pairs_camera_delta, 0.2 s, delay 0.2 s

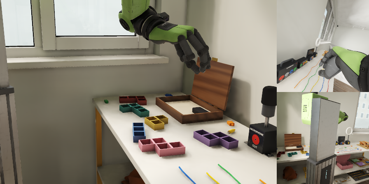R 144 -60 673, 50 86 4, 42 -20 -89, 13, tips 15 33 124, 23 61 126, 6 61 126, -10 40 66. Base. Camera 1154, 2 -97 -25

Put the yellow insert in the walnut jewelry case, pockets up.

position x=+0 y=+0 z=+1 grip=+1 thumb thumb_x=+0 thumb_y=+0 thumb_z=+0 index index_x=+0 index_y=+0 index_z=+0 middle middle_x=+0 middle_y=+0 middle_z=+0 ring ring_x=+0 ring_y=+0 ring_z=+0 | base forward=+0 left=+0 turn_left=+14.4
